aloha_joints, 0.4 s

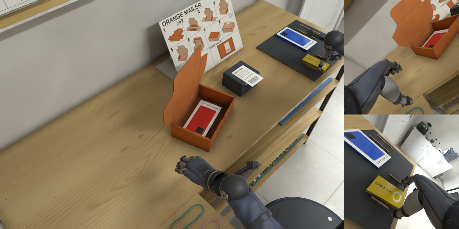R joints -32 33 32 119 5 -103 91, 231 -572 896, 0 -2 -100, -28 -96 2, 78, tips 15 -1 125, 24 91 126, 6 92 126, -10 40 66, -21 39 59. L joints 4 51 -13 117 48 -50 5, 507 265 965, 22 -11 -97, -88 41 -25, 84, tips 15 3 124, 21 -96 125, 4 -96 125, -13 -97 122, -28 -96 107. Torso joints 790. Base. Camera 348 742 1855, 29 -58 -76, -89 -45 0
[0.062, 0.890, -0.219, 2.047, 0.832, -0.869, 0.091, 0.87, 0.015, 0.003, 0.124, 0.021, -0.096, 0.125, 0.004, -0.096, 0.125, -0.013, -0.097, 0.122, -0.028, -0.096, 0.107, -0.557, 0.581, 0.551, 2.083, 0.079, -1.804, 1.596, 0.81, 0.015, -0.001, 0.125, 0.024, 0.091, 0.126, 0.006, 0.092, 0.126, -0.010, 0.040, 0.066, -0.021, 0.039, 0.059, 0.790, 0.000, 0.000, 0.000]

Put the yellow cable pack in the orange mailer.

[0.062, 0.889, -0.220, 2.047, 0.833, -0.870, 0.091, 0.88, 0.014, 0.003, 0.124, 0.021, -0.096, 0.126, 0.004, -0.096, 0.125, -0.013, -0.097, 0.122, -0.028, -0.098, 0.106, -0.553, 0.563, 0.524, 2.051, 0.052, -1.763, 1.610, 0.68, 0.015, 0.011, 0.126, 0.023, 0.086, 0.126, 0.006, 0.085, 0.125, -0.010, 0.040, 0.064, -0.021, 0.040, 0.059, 0.790, 0.000, 0.000, 0.000]
